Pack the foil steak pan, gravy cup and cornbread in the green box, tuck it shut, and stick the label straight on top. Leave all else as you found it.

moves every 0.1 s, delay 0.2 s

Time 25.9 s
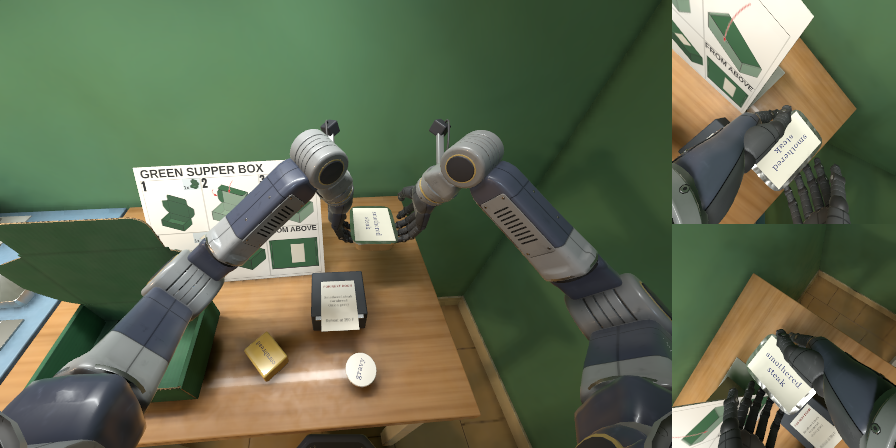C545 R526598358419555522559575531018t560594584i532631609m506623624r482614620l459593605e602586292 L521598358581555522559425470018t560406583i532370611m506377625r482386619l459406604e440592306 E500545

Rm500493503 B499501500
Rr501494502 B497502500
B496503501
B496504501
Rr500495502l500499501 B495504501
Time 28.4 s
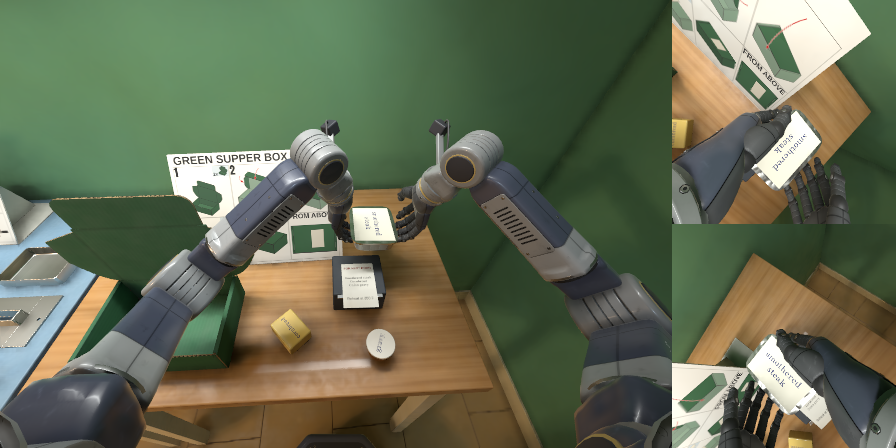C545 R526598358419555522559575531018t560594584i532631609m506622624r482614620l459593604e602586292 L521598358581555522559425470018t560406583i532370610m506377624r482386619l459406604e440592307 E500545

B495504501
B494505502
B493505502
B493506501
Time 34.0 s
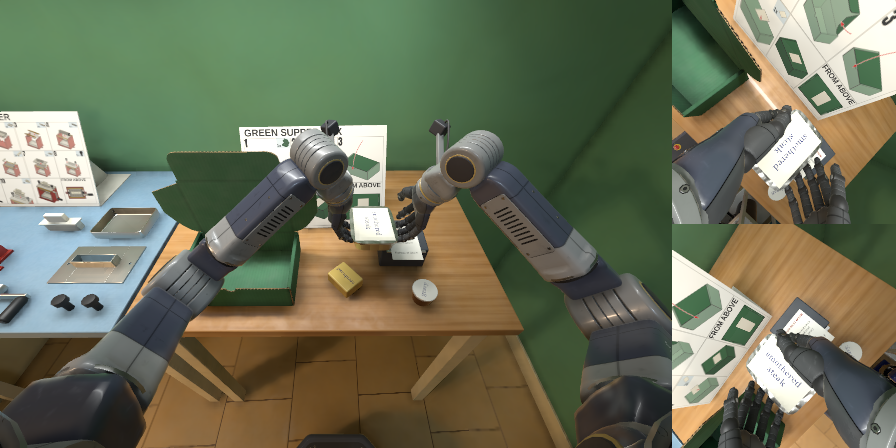C545 R526598358419555522559575531018t560594584i532631609m506623624r482614620l460593604e602586292 L521598358581555522559425470018t560406583i532370610m507377624r483386620l460406605e440592307 E500545

Rm500493503 B495504501
Li500497497 B496503501
B497502501
hold
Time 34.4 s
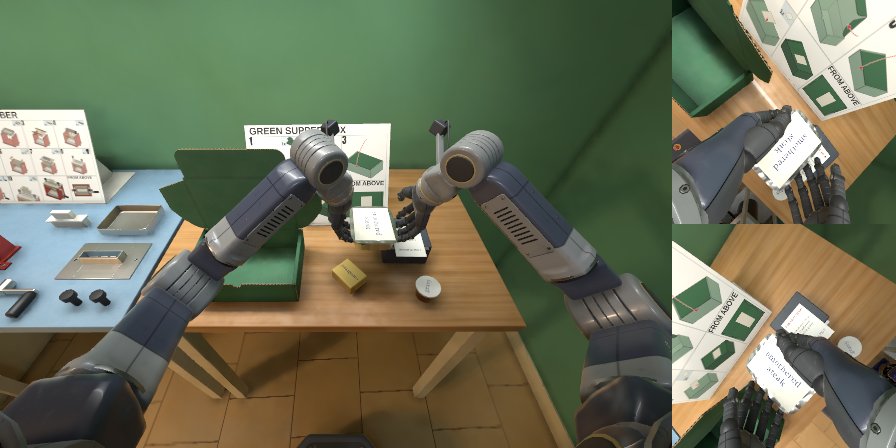C545 R526598358419555522559575531019t560594584i532631609m506623624r482614620l460594605e602586292 L521598358581555522559425470018t560406583i532370610m507377625r483386620l460406605e440592306 E500545

Rr501495502 B499501500
hold
B498501500
B497502501
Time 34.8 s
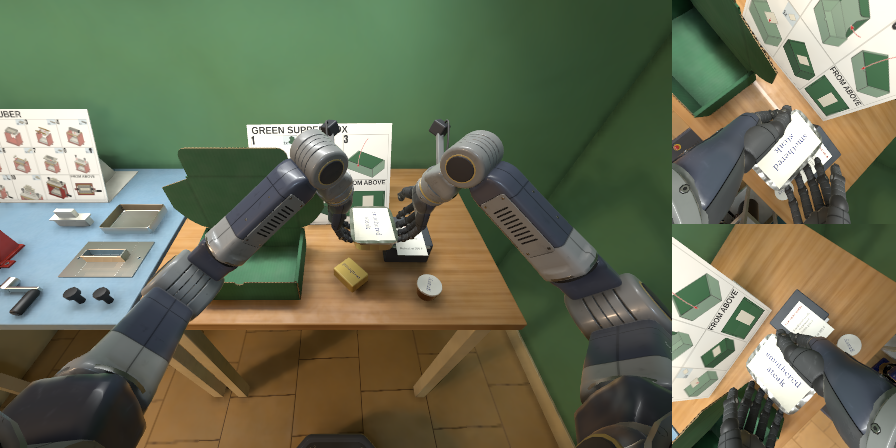C545 R526598358419555522559575531018t560594584i532631609m506623624r482614620l460593605e602586292 L521598358581555522559425470018t560406583i532370611m507377625r483386620l460406605e440592307 E500545

B496503501
B495504501
Rl500498500 B494505501
B494505501
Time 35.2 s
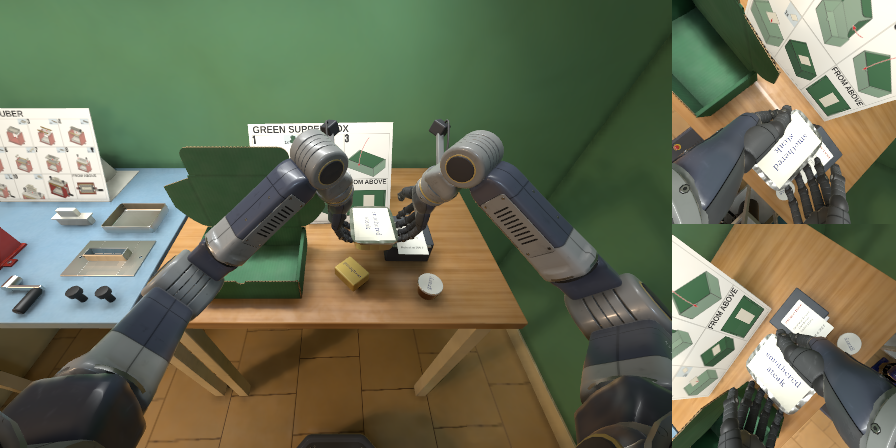C545 R526598358419555522559575531018t560594584i532631609m507623624r483614620l460593605e602586292 L520598358581555522559425470018t560406583i532370611m507377625r483386620l460406605e440592306 E500545

B493506501
B493506501
Rm500494502 B492506502
Rr500495502l500499501 B492506502
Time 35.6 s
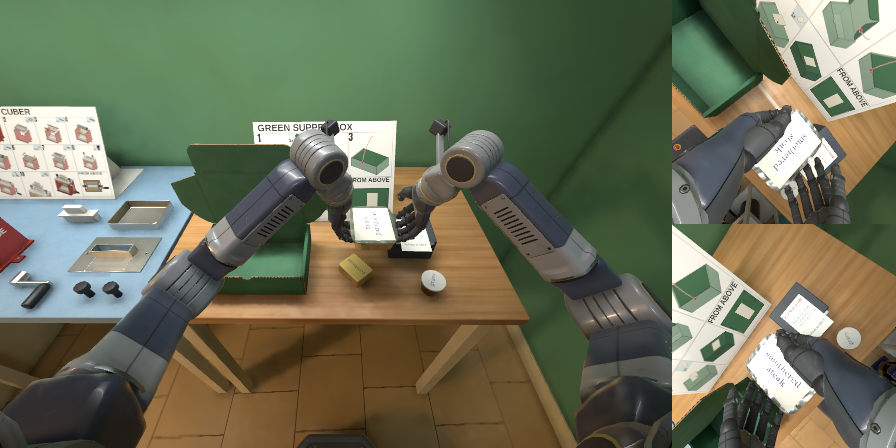C545 R526598358419555522559575531018t560594584i532631609m506623624r483614620l460593604e602586292 L520598358581555522559425470018t560406583i532370611m507377625r483386620l460406605e440592306 E500545

B492506502
B492506501
B493506501
B494506501
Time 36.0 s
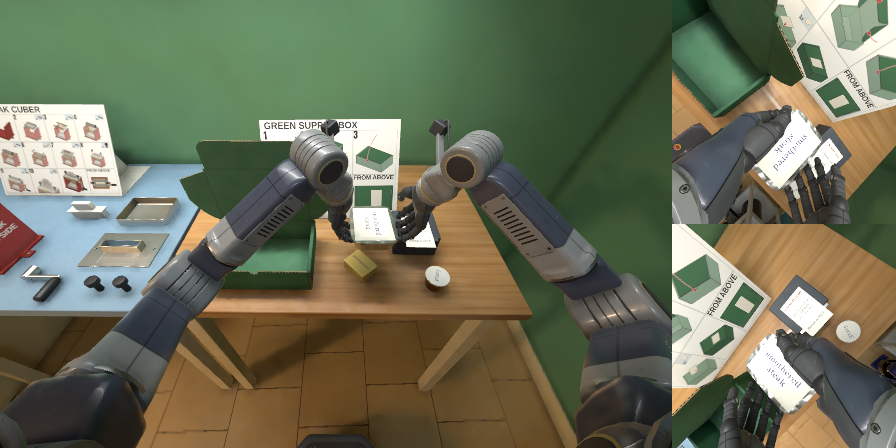C545 R526598358419555522559575531018t560594584i532631609m506623624r482614620l459593605e602586292 L521598358581555522559425470018t560406583i532370611m507377625r483386620l460406605e440592307 E500545

Rl501498500 B494505501
B494504501
B495503501
Rl501499501 B497502501
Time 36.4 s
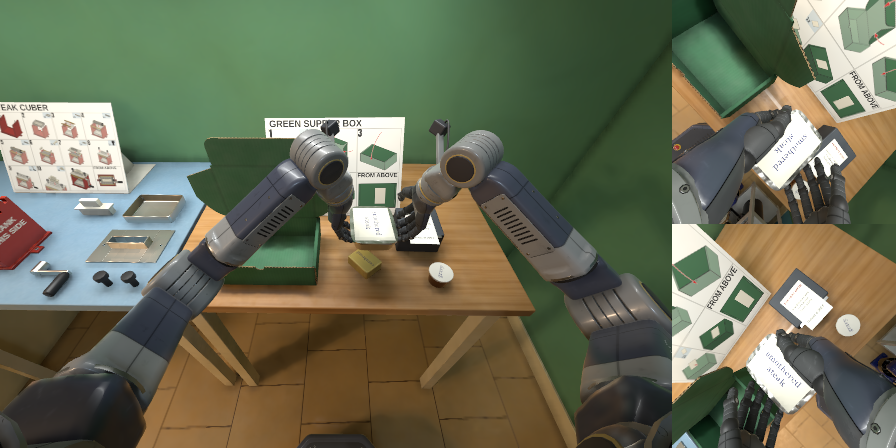C545 R526598358419555522559575531018t560594584i532631609m506623624r482614620l459593605e602586292 L521598358581555522559425470018t560406583i532370611m507377625r483386620l460406605e440592306 E500545

Rr501495502 B498502501
hold
Lm501507502
Rl500498500 B499501500
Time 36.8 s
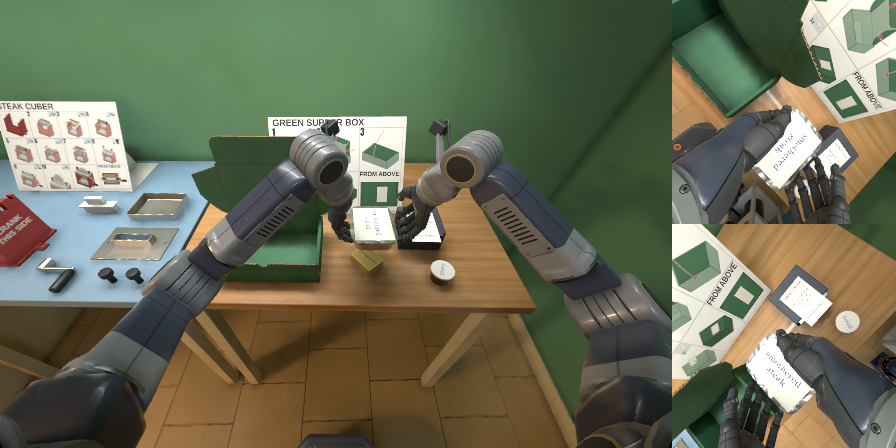C545 R526598358419555522559575531018t560594584i532631609m506623624r482614620l460593605e602586292 L520598358581555522559425470018t560406583i532370611m507377625r483386620l460406605e440592307 E500545

Lm501506502 B497502500
B496503501
Lr500507502 B496504501
Ri500503497l501499501 Lm500506503 B495504501
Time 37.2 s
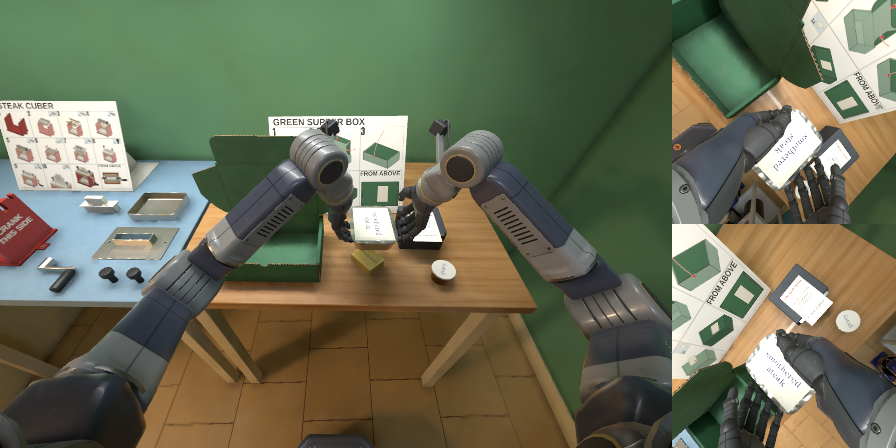C545 R526598358419555521559575531018t560594584i532631609m507623624r483614620l460593604e602586292 L520598358581555522559425470017t560406583i532370611m507377624r483386620l460406605e439592306 E500545

B493505501
Lr500506502 B493506501
Li500497496m500506502 B493506501
B492506502
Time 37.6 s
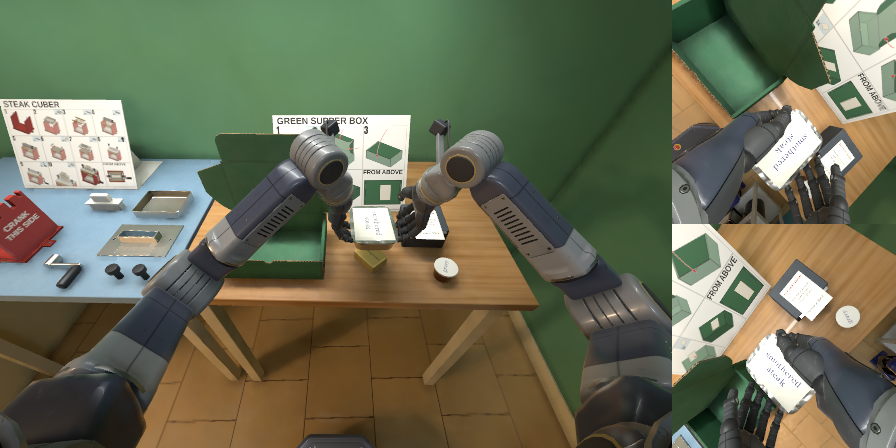C545 R526598358419555522559575531018t560594584i532631609m507623624r483614620l460594605e602586292 L520598358581555522559425470018t560406583i532370611m507377625r483386619l460406605e440592306 E500545

B492506502
B492506502
B492506501
B493506501
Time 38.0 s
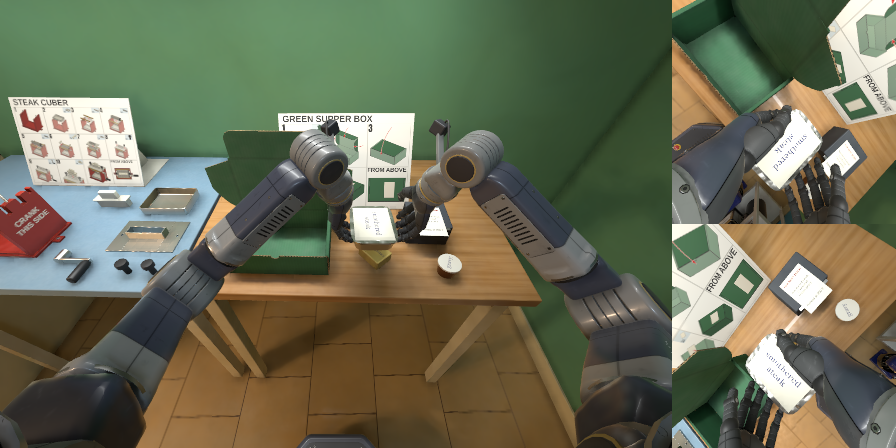C545 R526598358419555522559575531018t560594584i532631609m507623624r483614620l460594605e602586292 L521598358581555522559425470017t560406583i532370610m507377624r482386619l460406605e440592307 E500545

B493505501
B494505502
B495504501
Lm500505502 B496503501
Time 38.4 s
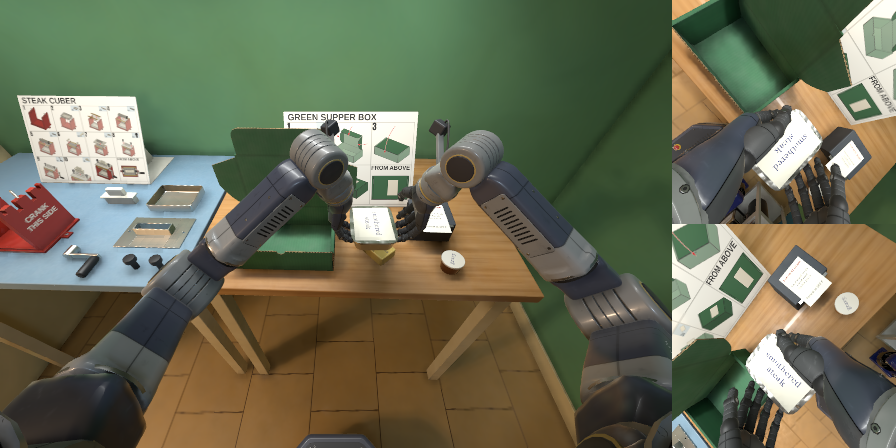C545 R526598358419555521559575531018t560594584i532631609m507623624r483614620l460594605e602586292 L521598358581555522559425470018t560406583i532370610m507377624r482386619l460406605e439592306 E500545

B497502501
B498502500
hold
B498501500
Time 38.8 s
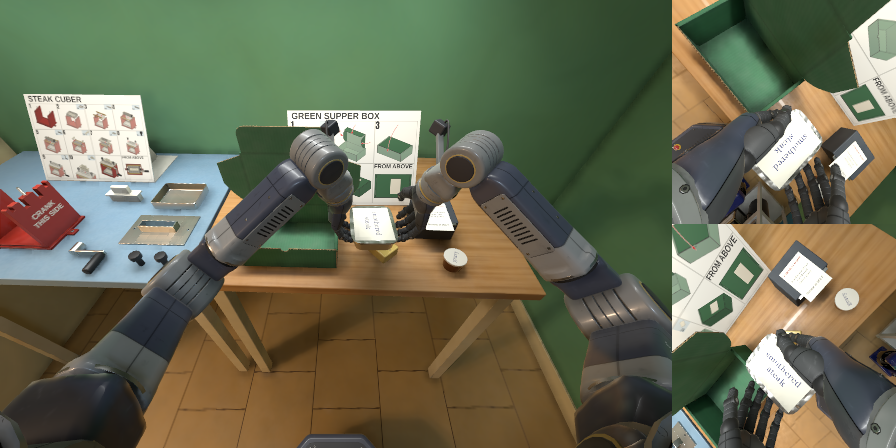C545 R526598358419555522559575531018t560594584i532631609m507623624r483614620l460594605e602586292 L521598358581555522559425470018t560406583i532370610m507377624r482386619l460406605e440592307 E500545

B497502501
hold
B500501501
B501502502
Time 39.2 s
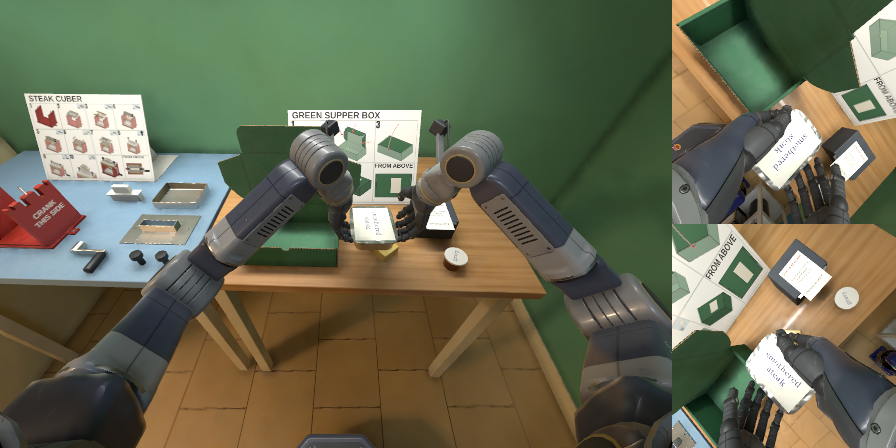C545 R526598358419555521559575531018t560594584i532631609m507623624r483614620l460594605e602586292 L520598358581555522559425470018t560406583i532370610m507377624r482386619l460406605e439592306 E500545

B502503504
B503504505
B503505507
Rl500498500 B504506508
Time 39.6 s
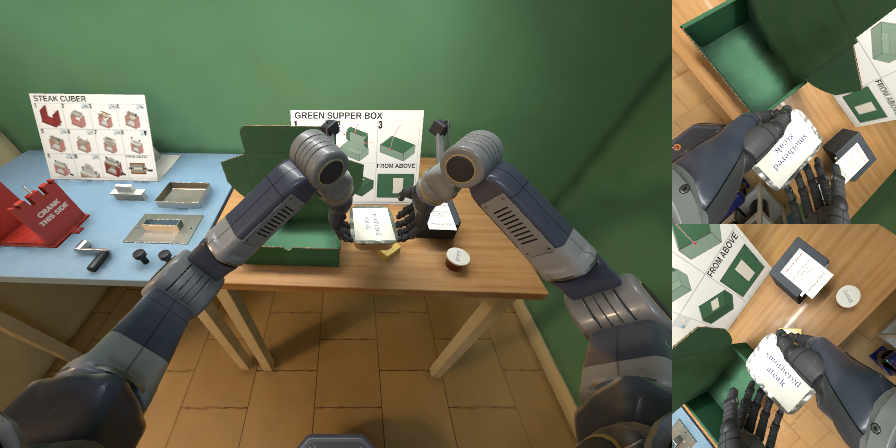C545 R526598358419555522559575531018t560594584i532631609m507623624r483614620l460594605e602586292 L520598358581555522559425470018t560406583i532370610m507377624r482386619l460406605e439592307 E500545

Lm500506503 B505507509
B505508510
Lr501506503 B505509511
Rr500495502 B506509511
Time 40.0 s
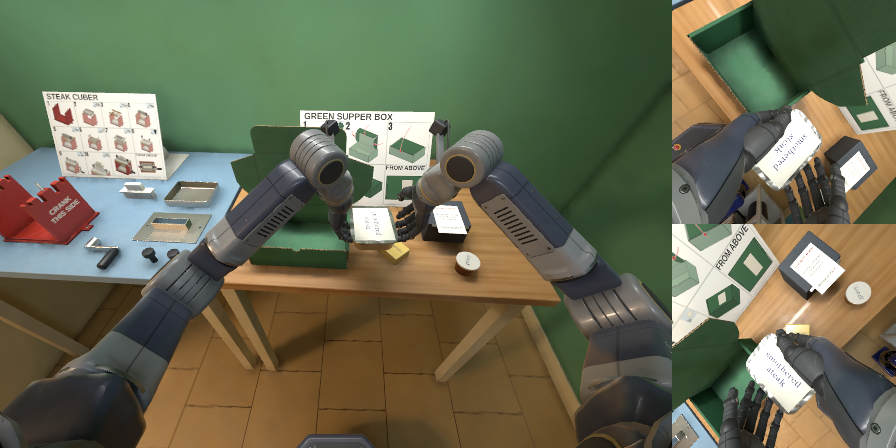C545 R526598358419555522559575531018t560594584i532631609m507623624r483614620l460593604e602586292 L520598358581555522559425470018t560406583i532370610m507377624r482386619l460406605e440592307 E500545

Li501497497 B506508510
Lm500507503r501507502 B505507510
Li501498497 B505507510
B504507509
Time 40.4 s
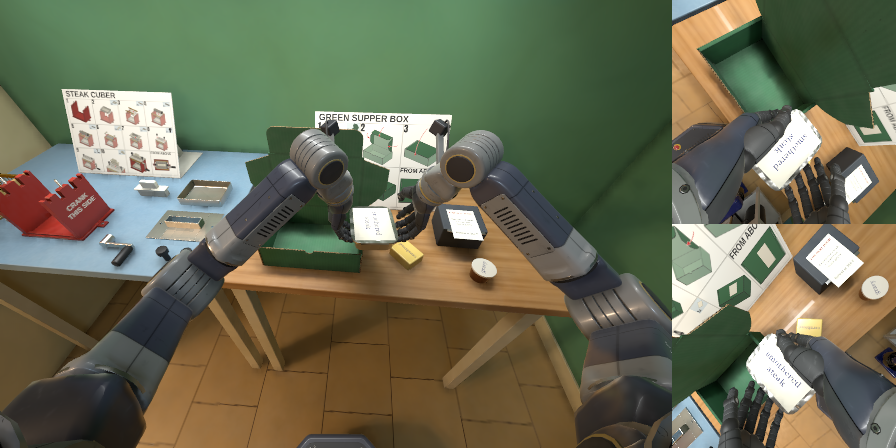C545 R526598358419555522559575531018t560594584i532631609m506623624r482614620l460593604e602586292 L521598358581555522559425470018t560406583i532370610m507377625r482386620l460406605e440592307 E500545

Ri501503496 Li500497497 B504506508
Lm500506502 B503505506
B502504505
B502503503
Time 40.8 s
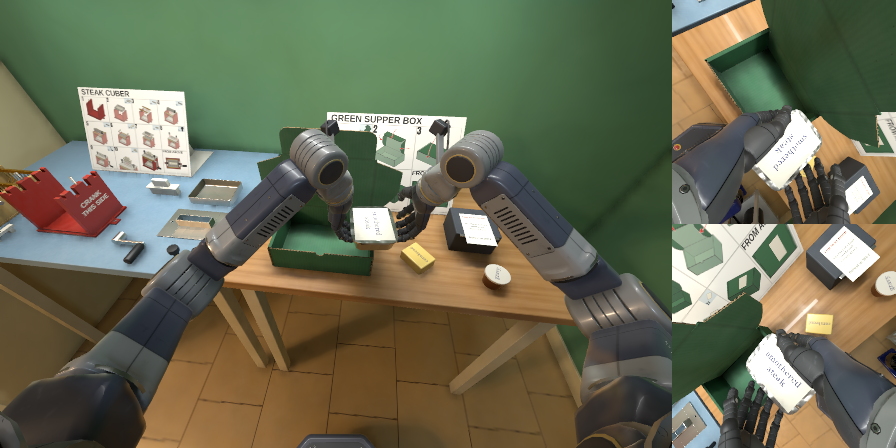C545 R526598358419555522559575531018t560594584i532631609m506623624r482614620l460593604e602586292 L521598358581555522559425470017t560406583i532371611m507377625r483387619l460406605e440592306 E500545

Li501496496
B501501502
Ll500501500 B501503504
B503505506
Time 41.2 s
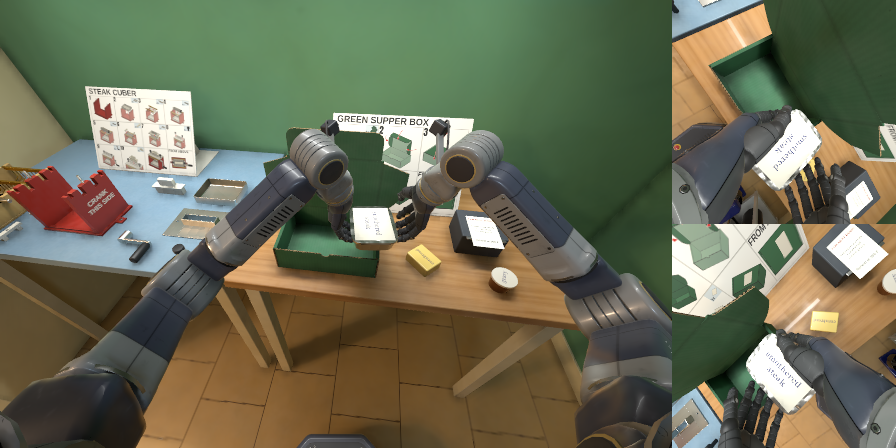C545 R526598358419555522559575531018t560594584i533631609m506623624r482614620l460593604e602586292 L521598358581555522559425470017t560406583i532370611m507377625r483386619l460406605e440592307 E500545

B504506508
Lr500506502 B505507509
Lm500505502 B505507508
B503505506
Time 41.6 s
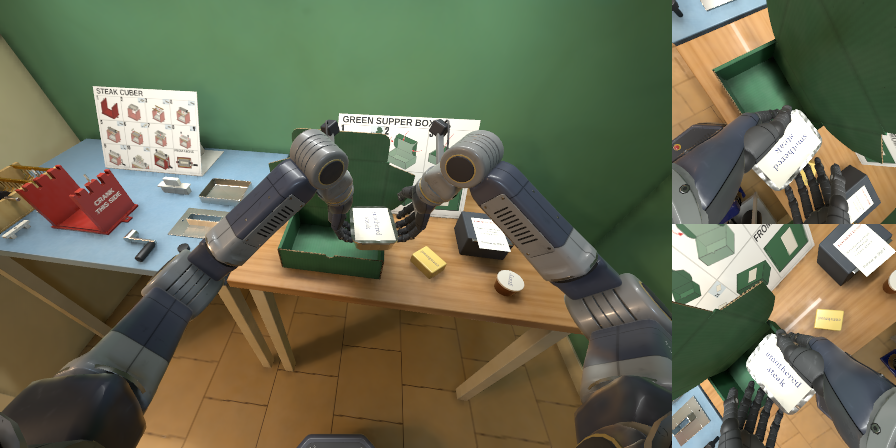C545 R526598358419555522559575531018t560594584i533631609m506623624r482614620l460593604e602586292 L520598358581555522559425470018t560406583i532370610m507377625r483387619l460406604e439592307 E500545

B501502504
hold
hold
hold
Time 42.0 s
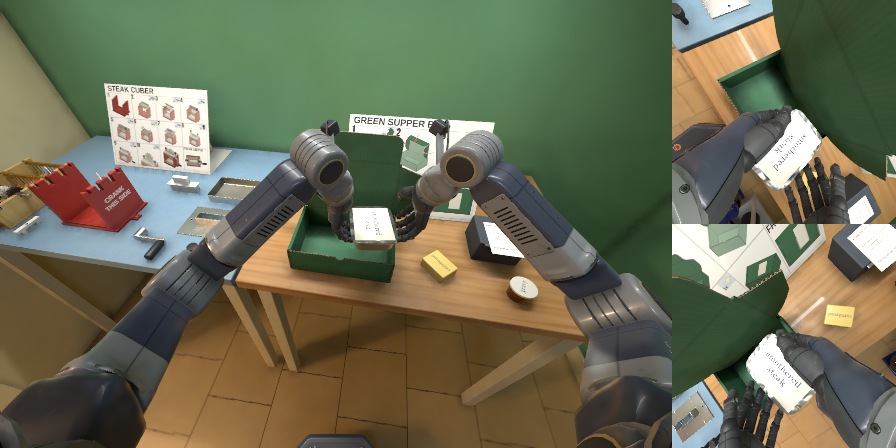C545 R527598358419555521559575531018t560594584i533631609m506623624r482614620l460593604e603586292 L521598358581555522559425470018t560406583i532370610m506377624r482386619l460406604e440592306 E500545

hold
hold
hold
hold
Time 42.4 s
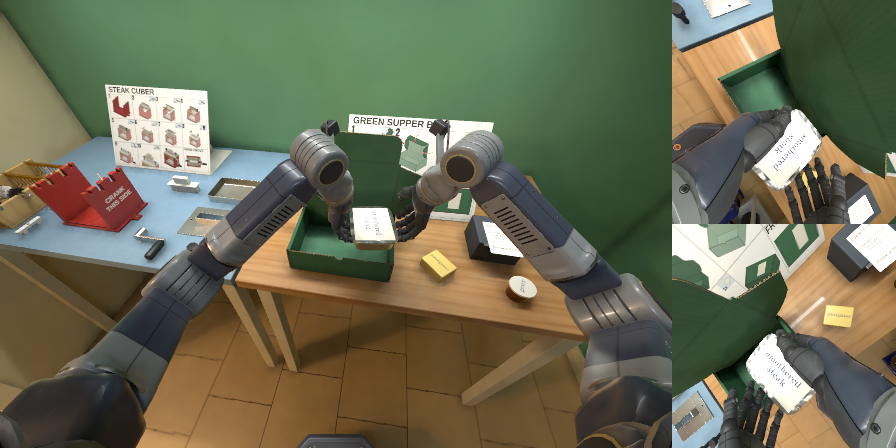C545 R526598358419555522559575531018t560594584i533631609m506623624r482614620l460593604e602586292 L520598358581555522559425470018t560406583i532370610m506377624r482386619l460406604e440592307 E500545

R485498501500502502500 L494498502501503498500
R475498506500504502500 L483498507500505498500
R466499510500506502500 L474498512500507497500
R461499512501508502500r501495502 L469498515500509497500
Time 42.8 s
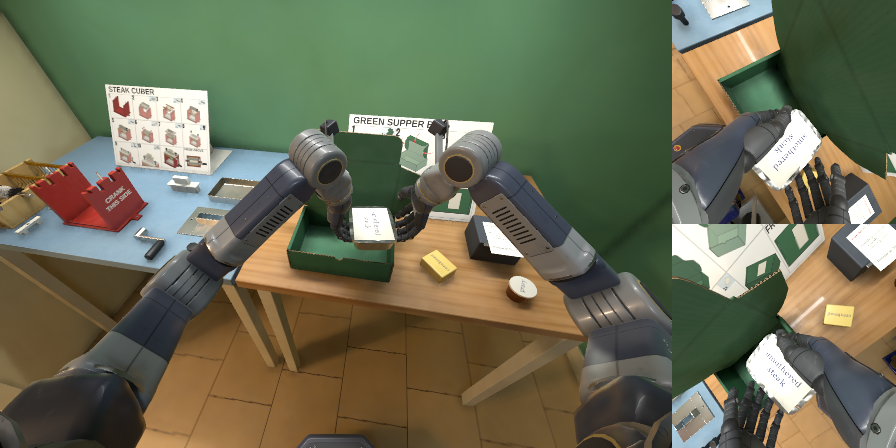C545 R525598358419555523559575530019t560594584i533631609m506623624r482614620l460593604e600586293 L519598359581555521559425469018t560406583i532370610m506377624r482386619l460406604e438592306 E500545

R460499512501509502500e472493521 L469499515500509498500
R464501512501508502500e474493518 L473502514501508498500
R477507509501505502500 L486507510501505498500
R490511506 L498511505
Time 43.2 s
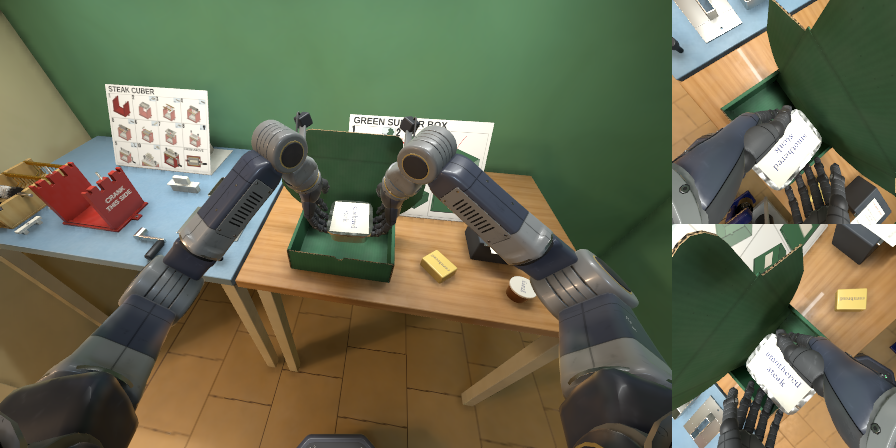C545 R512598364423555531562575523019t560594584i533631609m506623624r482614620l460593604e591583302 L506598365583554511554425463018t560406583i532370610m506377624r482386619l460406604e431593304 E500545

R496508503 L504508501
hold
Ri500503497l501499501 Lm500506503
hold
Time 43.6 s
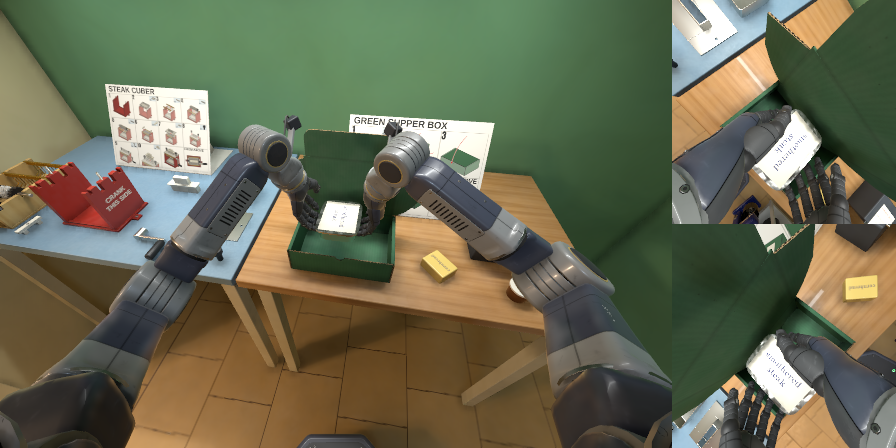C545 R507602368424555535563575520018t560594584i533632609m506622624r482614620l460593604e587584304 L501602368584554508553425460018t560406583i532370610m506377624r482386619l460406604e429594302 E500545

R495500499 L504500498
R496509500 L505509499i500497497
R497519501 L505519500r501506503e500508496
R497525501 L505525499
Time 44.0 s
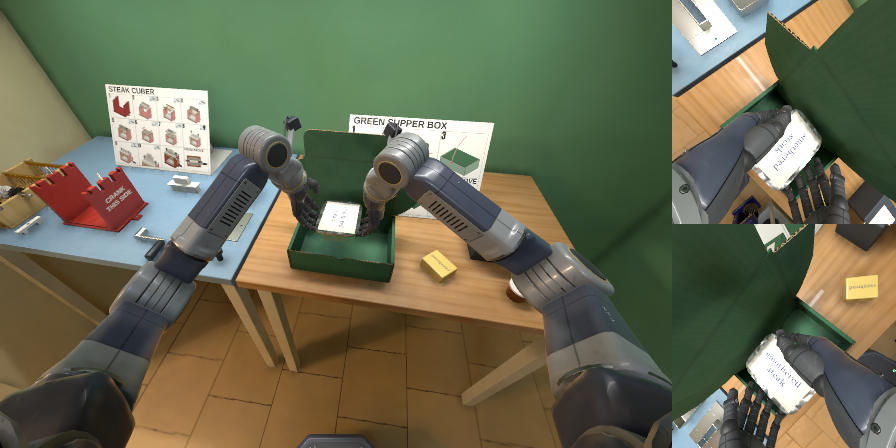C545 R507602368424555535563575520018t560594584i532631609m506623624r482614620l460593605e587584304 L501602369584554508553425460018t560406583i532370610m506377625r482386619l460406604e429595302 E500545

R496527500e500515493 L504527498m501507502
R495528499e500514493 L504528497
R496527499e499515492 L504528497i500498497r501507502
R496523499e498513493 L505524497
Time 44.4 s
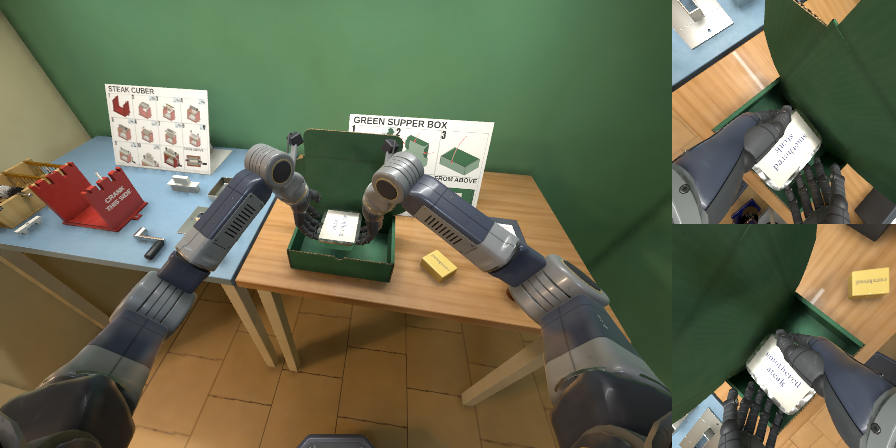C545 R507612368424555535563575520018t560594584i532631609m506623624r483614620l460593605e587589301 L501612369584554508553425460018t560406583i532370610m506377625r482386620l460406604e428599299 E500545

R496518499e498510495 L505519497i501497497
R496514499e498509496 L504514497m500506503
R495511499m500494503e498507497 L504511498i501496496r500506502
R495506499 L504506498m500505502
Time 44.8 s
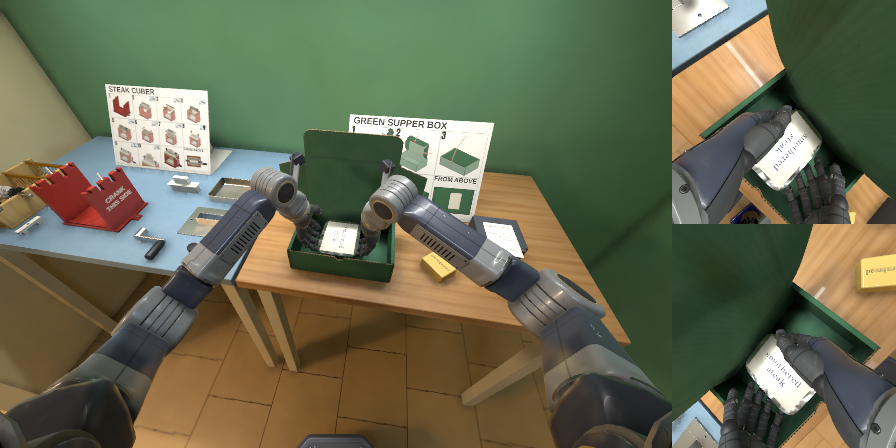C545 R507623368424555535563575520018t560594584i532631609m507622624r483614620l460594605e587594298 L501623369584554508553425460017t560406583i532370611m507377624r483386619l460406604e428604296 E500545

hold
Ri500503497r500495502l501498501 L505500497m499505502
Rm499494502 Lr500505502l501500500
Ri501505495 Li501495495m499504502
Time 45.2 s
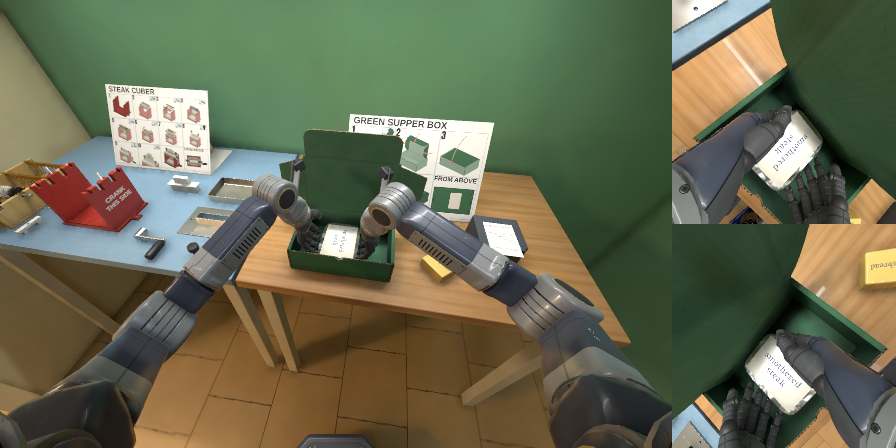C545 R507626369424555535563575520018t560594584i532631609m507622625r483614620l460594605e587596298 L501626370584554509553425460017t560406583i532370610m507378625r483387619l459406604e428605295 E500545

Rt502499501i501504496m499499501r500499500l499501499 Lt502501501m499499500r499499500l499496499
Rt506496502i500499500m499506497r498507497l497508496 Lt506504502i500500499m499490495r498491496l496489495
Rt508495502i499493504m499511495r497511495l496510495 Lt507505503i499501500m499486492r497487494l495487493
Rt507495502i499494503m499510495r497510495l497509495 Lt507505502i500501500m499487492r497488493l496490494
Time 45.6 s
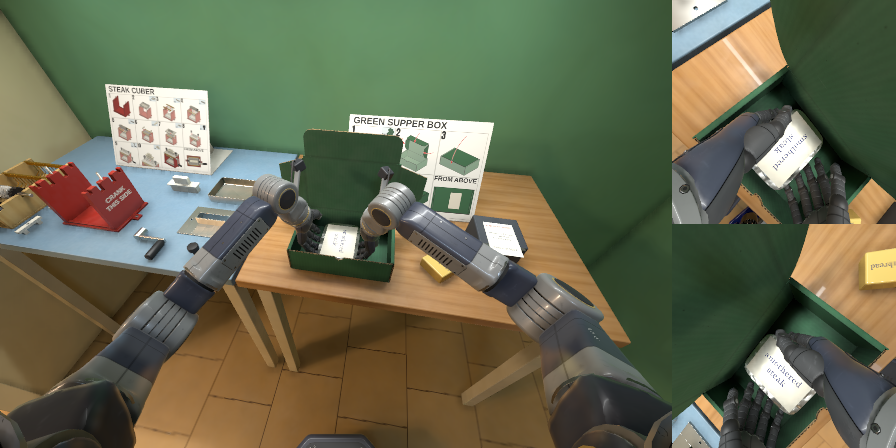C545 R507626369424555535563575520020t561593584i532632609m507623624r483615619l459595604e587596298 L501626369584554509553425460020t561407584i533368609m507375624r482384619l459403604e428605295 E500545

Ri500498500m499507496l498506496 Li500501500r498491494l498493495
Ri500496501m500502499l499503498 L500497499i500501499m500498498r499496497l499497498
Ri500500498l500501500 L497488499i500498496
Ri500497499m500499501 L496476499i500500498
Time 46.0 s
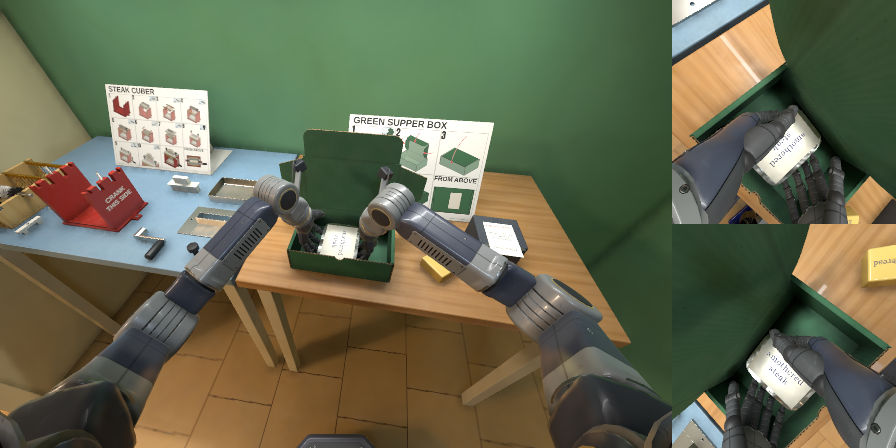C545 R506626369423554535562575520027t569588587i531625614m506634619r479626614l455606598e587596298 L502626369584553508552424460031t568412586i532372612m505361615r479370610l454390596e428606295 E500545

Ri501501495 L496463499i501498495
R499500498 L497455499500501501500i501499499e498477516
R493500500500501500500l500499500 L495456497502503503500e496475516
R486500501i500500501 L491461495504505505500e494478511
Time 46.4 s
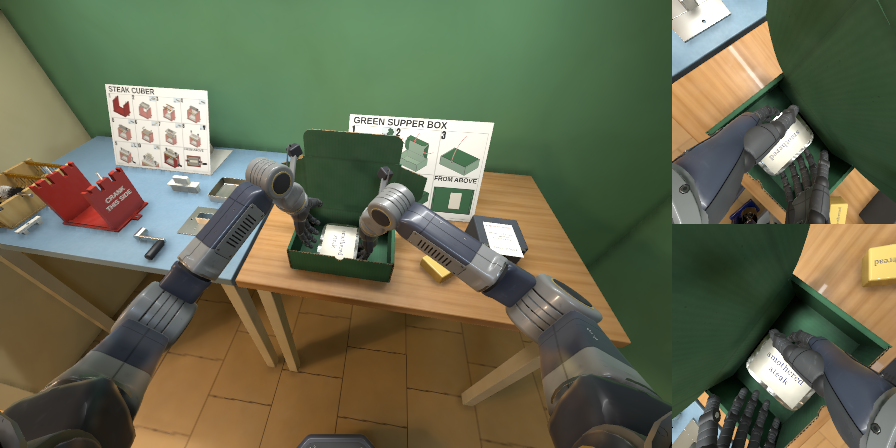C545 R506626369423553535562576521027t569588587i531625611m506634619r479626614l455607598e587596298 L501614369584553508552424460031t568412586i532371608m506362615r479369610l454389596e428602297 E500545

R483500502500502500500i499498503 L485474493507508508500
R482500502i499497504 L481487491509510511500
R485499501500502500500i499497504 L479495490509510512500
R491495499 L479497490509510511500
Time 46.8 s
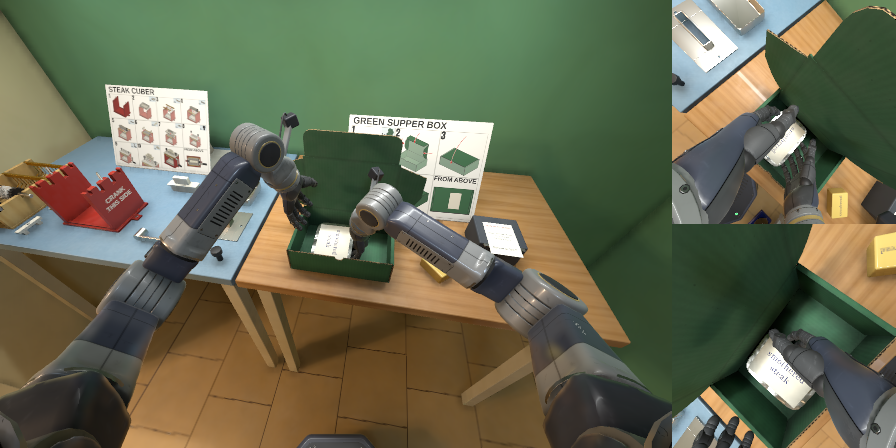C545 R500627370424554537563576519027t569588587i532626611m506634620r479626614l455606598e583595300 L495601367579561505555433449031t569412586i532370609m506362615r479369610l454389596e425593302 E500545

R501484498501501501500 L480498490509511511500
R509471497e508489503 L481498490510511512500
R511461497e507482507 L482498489510510512500
R508456497500499499500i500501499e504478509 L481498490509510512500
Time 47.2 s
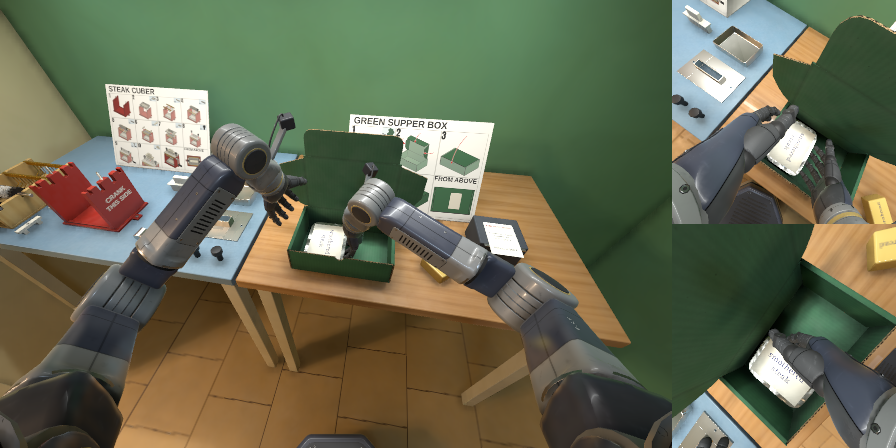C545 R498622370424553539562576518026t569588587i531624614m506634620r479626614l455606598e580594302 L486600363568574503555452432031t569412586i532370609m506362615r479369610l454389596e418592299 E500545

R509460495501496496500e505478508 L481499490509510512500
R513468494504493493500e509481504 L481499490509510512500
R517480493505491491500e512485500 L481499489509510511500
R518490492506489489500 L481498489509510511500
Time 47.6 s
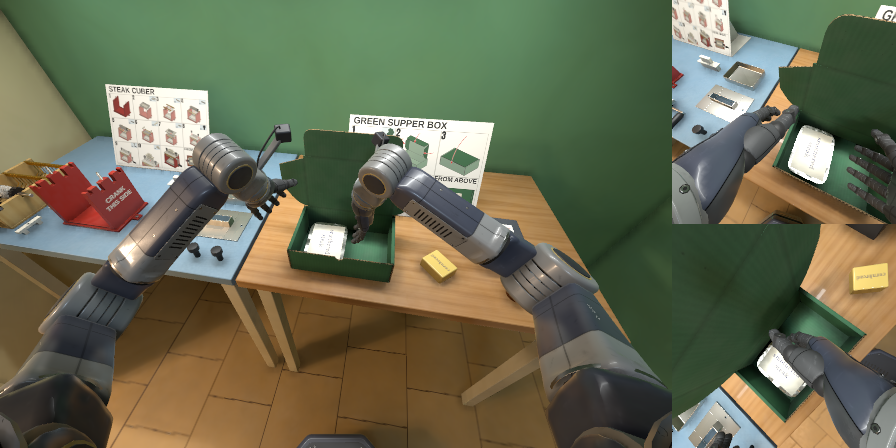C545 R503605368425555537565573522026t569588587i531624613m506634620r479626614l455606598e583585305 L477600359553584505551473418031t569412586i532370609m506362615r479369610l454389596e411592295 E500545

R518496492506488488500 L481499489509510512500e481498485
R518498492506488488500 L481498489509511512500e481496484
R517498492506489488500 L481498489509511512500
R517498492506489488500 L481499489510510512500
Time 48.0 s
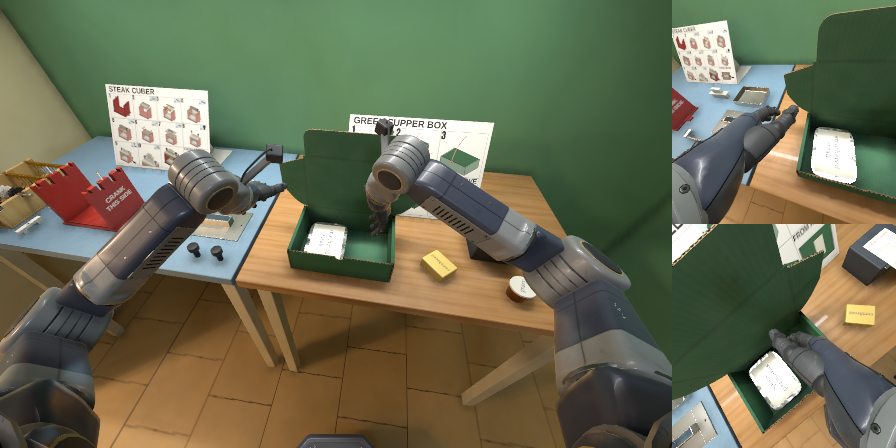C545 R511601365430565530571559539026t569588587i531624613m506634620r479626614l455606598e589580304 L468600355538592510540494409031t569412586i532370609m506361615r479369610l454389596e403591289 E500545

R517498492506488488500 L481500489510510511500
R517498492506488489500 L481499489509510511500
R517498492506489489500 L481499489509510512500
R517498492506489488500e516490491 L481499489509510512500e484501471
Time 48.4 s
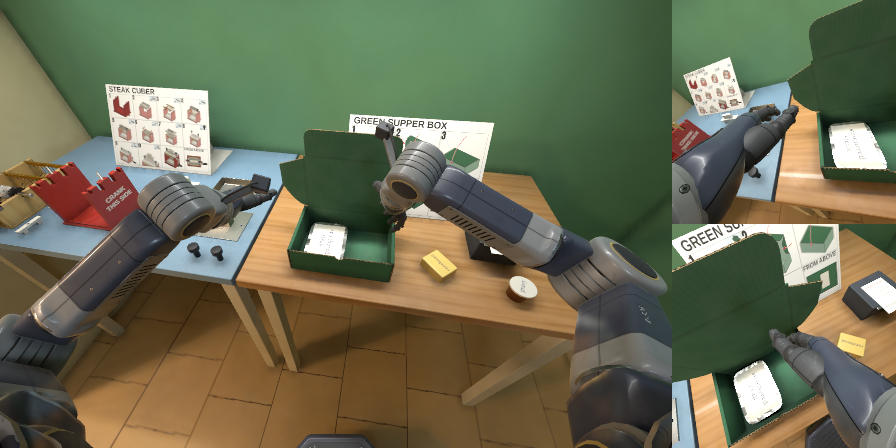C545 R518601362438574524571541557027t569588587i531624613m506634620r479626614l455606598e596577301 L458600351524595519524513404031t569412586i532370609m506361615r479369610l454389596e395592279 E500545

R517498492506488488500e516489490 L480500488509510511500e485501467
R517498491506488488500 L480500489509510511500
R517499491506489488500 L483500490509509511500
R517498492507489489500 L486499491507508509500
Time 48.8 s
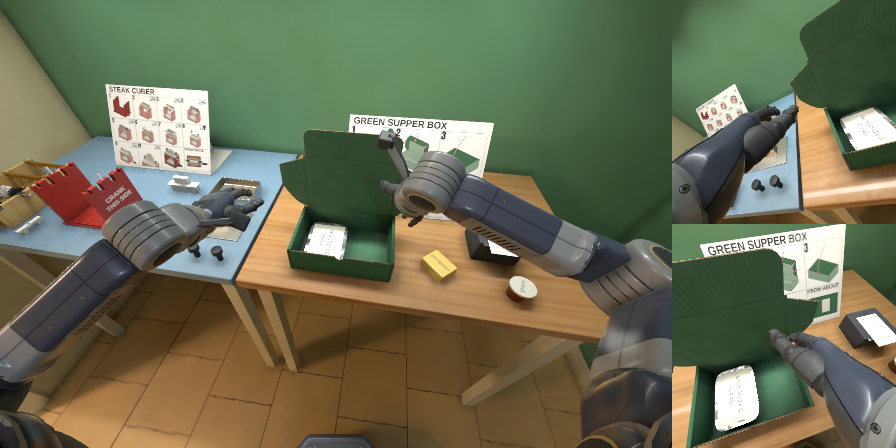C545 R526600359448583522565522573027t569588587i531624613m506634620r479626614l455606598e603573297 L449600346510595530505530405031t569412586i532370609m506361615r479369610l454389596e388593266 E500545

R517498492506489489500 L491499494504505505500
R517498491506489488500
R517499491506488488500e516490483
R517499491506488488500
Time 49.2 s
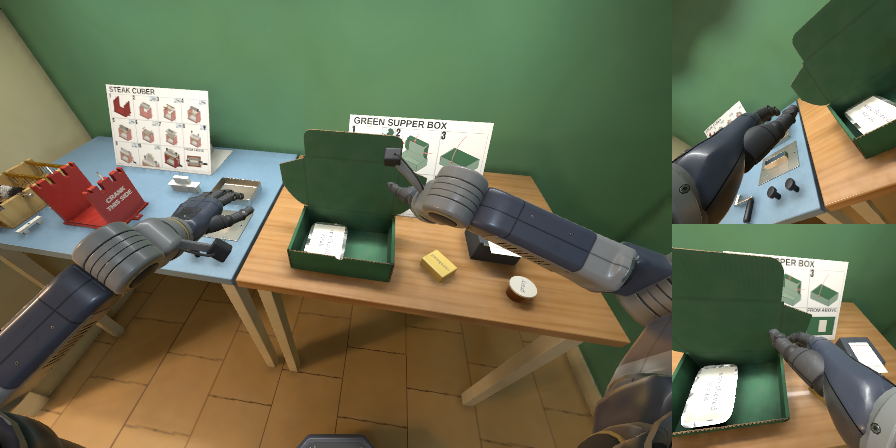C545 R534600355460589522554504584027t569588587i531624613m506634620r479626614l455606598e610571291 L443600344503593538492538408031t569412586i532370609m506361615r479369610l454389596e385595254 E500545

R517499491506489488500
R516499491506489489500
R517498491506489489500
R517499491506489488500
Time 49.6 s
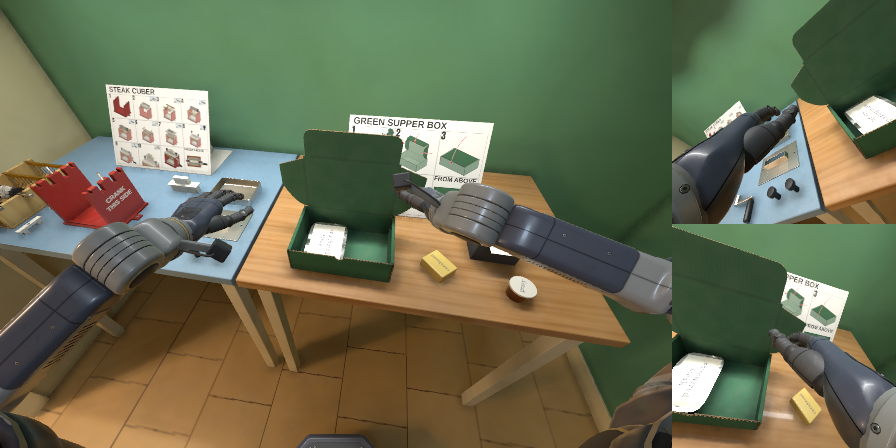C545 R542600352473593525537487592027t569588587i531624613m506634620r479626614l455606598e617567283 L444600344503593537493538408031t569412586i532370609m506361615r479369610l454389596e385595253 E500545

R517499491506488488500e512491476
R516499490506488489500e513490473
R517499490506489489500e512490472
R517499491506489488500
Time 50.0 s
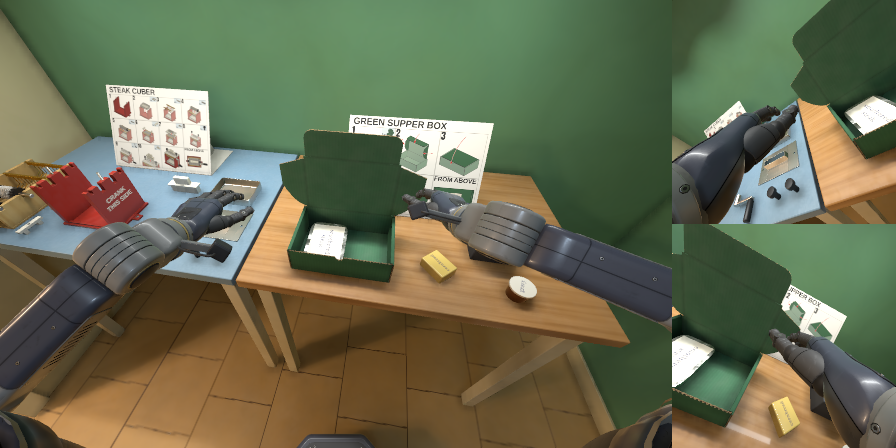C545 R550600349485594530516473595027t569588587i531624613m506634620r479626614l455606598e623565272 L444600344503593537493538408031t569412586i532370609m506361615r479369610l454389596e385595253 E500545

R515499492506490489500
R512500492505491491500
R508500495
R503499498501498499500
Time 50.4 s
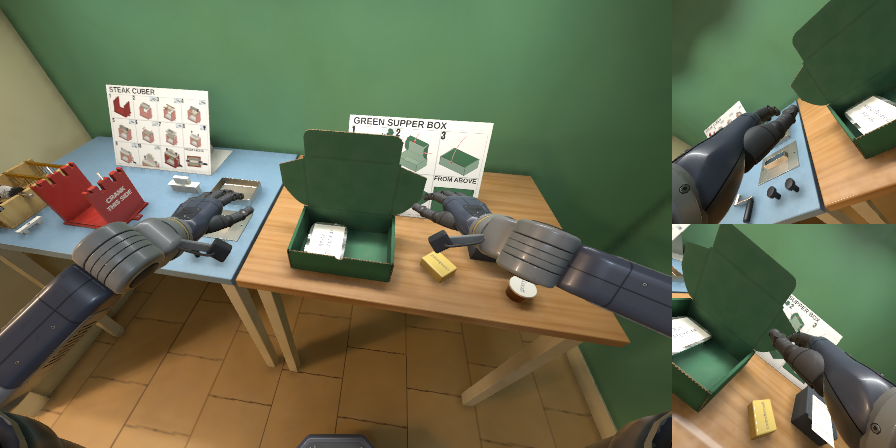C545 R557600345495593537495463593027t569588587i531624613m506634620r479626614l455606598e627561260 L444600344503593537493538408031t569412586i532370609m506361615r479369610l454389596e385595254 E500545

hold
hold
hold
hold
hold
